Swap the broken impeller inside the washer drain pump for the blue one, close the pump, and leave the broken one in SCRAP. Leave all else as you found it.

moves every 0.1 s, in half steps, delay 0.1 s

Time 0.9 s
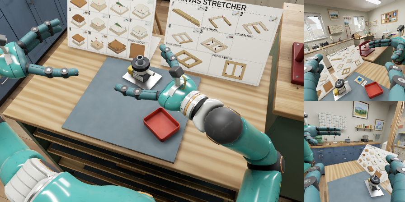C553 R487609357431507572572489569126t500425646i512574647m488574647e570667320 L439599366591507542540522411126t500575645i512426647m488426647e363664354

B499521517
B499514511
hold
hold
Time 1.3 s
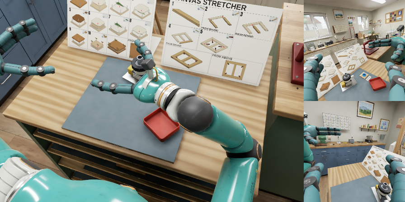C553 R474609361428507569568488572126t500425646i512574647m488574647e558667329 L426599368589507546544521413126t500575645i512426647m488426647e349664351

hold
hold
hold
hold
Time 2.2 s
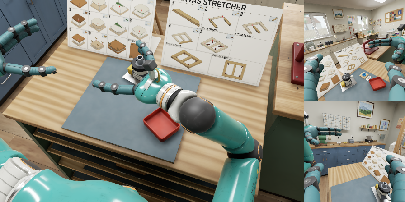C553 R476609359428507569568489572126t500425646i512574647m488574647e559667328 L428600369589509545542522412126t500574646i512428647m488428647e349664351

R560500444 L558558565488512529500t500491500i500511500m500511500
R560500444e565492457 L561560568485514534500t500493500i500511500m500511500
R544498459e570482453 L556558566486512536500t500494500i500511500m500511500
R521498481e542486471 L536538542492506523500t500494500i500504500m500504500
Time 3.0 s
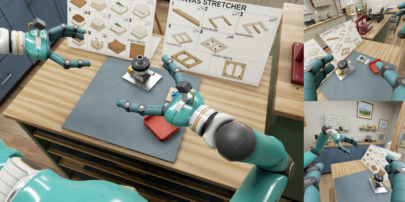C553 R491609345428507569568489572126t500425646i512574647m488574647e575665317 L444618388586541530524519405088t500554646i512449647m488449647e349651353

Lt500490499i500505500m500505500
R514500497 L511510511498502505500t500505499i500492500m500492500
R538500494 L527528530495506515500
R549502494 L536534537495508519500
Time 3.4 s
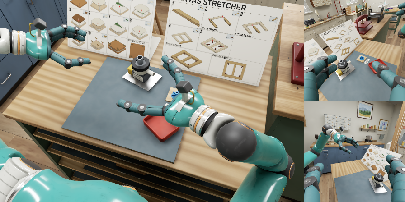C553 R492609345428507569568488572126t500425646i512574647m488574647e576666317 L445619389586542530523519405074t500546646i512455647m488455647e349649353

R539502495 L527526530498506516500e502432493
R525500497 L517518521498504512500
R518498497 L516516518497504510500
R519500499 L517516517498504512500e506436489
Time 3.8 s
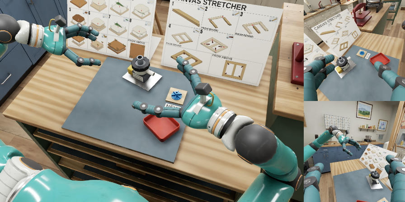C553 R500609344428507569568489572126t500425646i512574647m488574647e580669312 L451625395581553524517519403083t500551646i512450647m488450647e349636352

R521502498 L514516518497502510500e510456498
R520500496 L513514521495502510500e521494526
R518500497 L513518521495502510500e532524548
R523500499 L520520524495504515500e543536560
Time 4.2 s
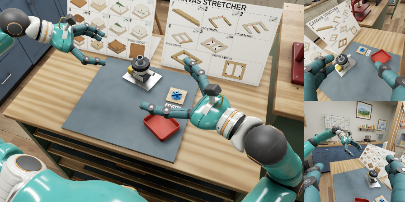C553 R505609343428507569568489572126t500425646i512574647m488574647e581671309 L454628399577560521513517402084t500551646i512450647m488450647e352628353

R537500496 L531532535494506524500e572538579
R551500493 L544540545492508533500e597526589
R559500492 L551548553491508542500
R567500491 L559556563491510553500
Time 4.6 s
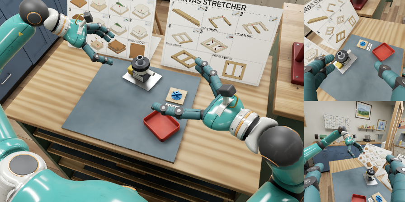C553 R512609342428507569568489572126t500425646i512574647m488574647e584673304 L460635406567573514505514401084t500551646i512450647m488450647e367635369

R575500490e512518471 L566562569489512560500
R575500490499500498500e509516475 L566560564491512559500
R572502491e509512475 L562558559492512557500e658456519
R571500489e509510475 L548546550496510551500e640446501
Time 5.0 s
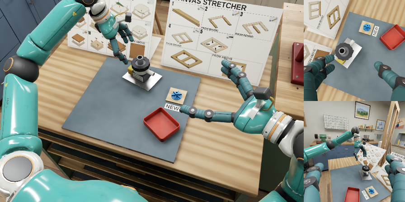C553 R528609340428507569568489572126t500425646i512574647m488574647e586677298 L473648420532595503492506401084t500551646i512450647m488450647e400632383

R575500490e510508477 L537540539498508544500e629454488
R567498491e510502481 L523522525500504528500e587470485
R553500492 L510510513501502513500e539486491
R528500495 Le509496496
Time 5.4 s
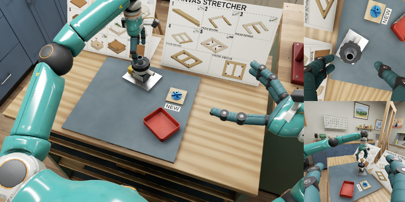C553 R543609338428507569568488572126t500425646i512574647m488574647e588679293 L481656428501600500485500401084t500551646i512450647m488450647e427622382

hold
R501500502
hold
hold
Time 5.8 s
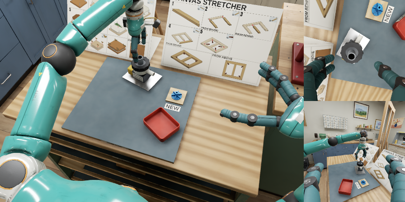C553 R547609337428508569568488572126t500425646i512574647m488574647e589679292 L481656429500600500485500401084t500551646i512450647m488450647e428621381

hold
L500510506t500498500i500501500m500501500
L501520513
L502536510t500499500
L501548504i500501500m500501500
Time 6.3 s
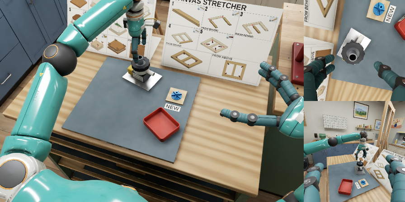C553 R547609338428508569568488572126t500425646i512574647m488574647e589679292 L481658430500600500485500401082t500550646i512450647m488450647e429622381

L500556500
L500558500
L500550500
L500536500
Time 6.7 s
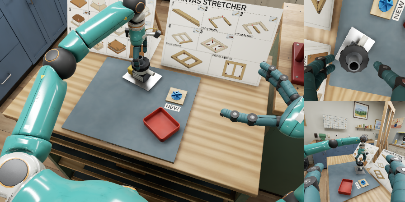C553 R547609338428508569568488572126t500425646i512574647m488574647e589679292 L482670430500600500485500401081t500550646i512451647m488451647e426629383

L500518500
L500506500
hold
Lt500497500i500504500m500504500
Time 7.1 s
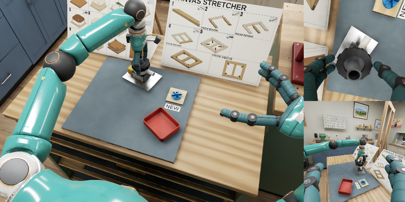C553 R547609338428508569568488572126t500425646i512574647m488574647e589679292 L482675430500600500485500401081t500550646i512451647m488451647e425631384

Lt500489500i500512500m500512500
Lt500489500i500512500m500512500
Lt500491500i500512500m500512500
Lt500502500i500501500m500501500
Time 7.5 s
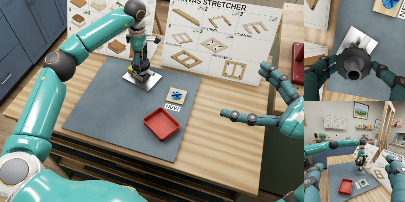C553 R547609338428508569568488572126t500425646i512574647m488574647e589679292 L481675431500600500485500401067t500544646i512460647m488460647e425631384

Lt500495499i500506499m500506499
Lt500487499i500510499m500510499
Lt500484498i500512498m500512498
L500500500500492500500t500482497i500515498m500515498
L500500500500454500500
L500500500502414499500
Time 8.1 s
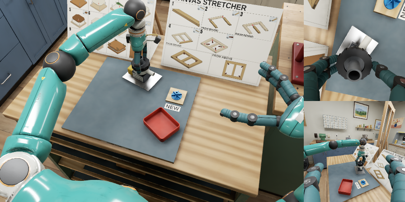C553 R547609338428508569568488572126t500425646i512574647m488574647e589679292 L481675431500600500491500400066t500543645i512461646m488460646e425631384

L500500500503394501500t500483498
L500500500500398500500
L500500500500436500500
L500500500500476500500
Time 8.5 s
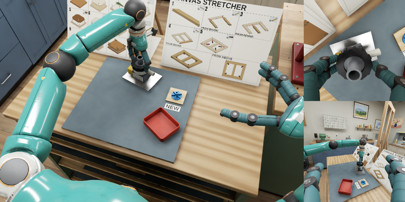C553 R547609338428508569568488572126t500425646i512574647m488574647e589679292 L482675431500600500558500419065t500543645i512461646m488460646e425631384

hold
hold
L500500500500458500500
L500500500500414500500
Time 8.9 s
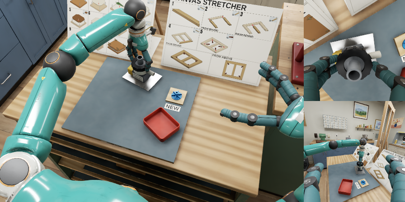C553 R547609338428508569568488572126t500425646i512574647m488574647e589679292 L482675431500600500564500424065t500543645i512461646m488460646e425631384

L500500500500398500500
L500500500501396502500
L500500500503396501500
L500500500503394501500
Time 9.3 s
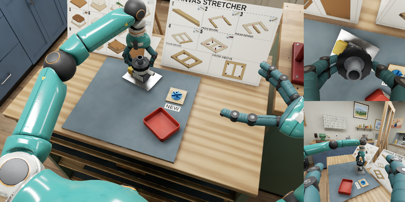C553 R547609338428508569568488572126t500425646i512574647m488574647e589679292 L482675431500600500599500488065t500543645i512461646m488460646e425631384

L500500500500394500500
L500500500500396500500
L499500498500396500500
L499500498500396500500
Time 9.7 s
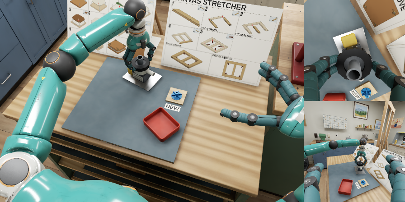C553 R547609338428508569568488572126t500425646i512574647m488574647e589679292 L482675431500600500579500561065t500543645i512461646m488460646e425631384

L500500500500396500500
L500500500501396502500
L500500500501396502500e499490496
L500500500500396500500
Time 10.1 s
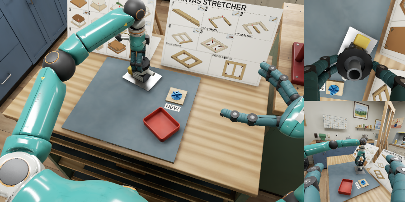C553 R547609338428508569568488572126t500425646i512574647m488574647e589679292 L482675431500600500514500599065t500544645i512461646m488461646e425631384

L499500498500396500500
L499500498500396500500
L500500500500396500500
L500500500500396500500
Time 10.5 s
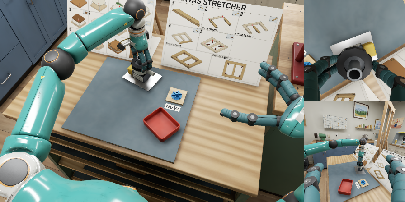C553 R547609338428508569568488572126t500425646i512574647m488574647e589679292 L482675431500600500441500581065t500544645i512461646m488461646e424629384

L499500498500396500500
L499500498500396500500
L500500500501396502500
L500500500501404502500t500487499i500510499m500511499
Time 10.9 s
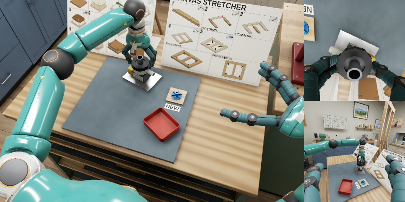C553 R547609338428508569568488572126t500425646i512574647m488574647e589679292 L482674431501600500403501525065t500544645i512461646m488461646e424629384

L499500498500438500500t500495500i500503500m500504500
Lt500501500i500499500m500499500
L499500498500496500500t500502500i500498500m500498500
Lt500503500i500497500m500497500
